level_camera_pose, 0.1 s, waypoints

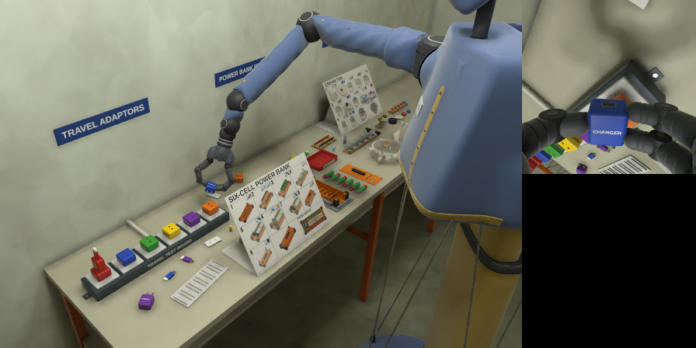R -214 1004 1482, -32 88 -34, 95 31 -8, 33, tips 0 -30 158, 15 26 160, -15 26 159. Base. Camera 1134, -1 54 84, 100 1 0
R447751621468588466595531492033t500500500i500500500m500500500 B500500500

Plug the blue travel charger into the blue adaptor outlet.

R438749610461582458584550521019t500523488i500480491m500480491
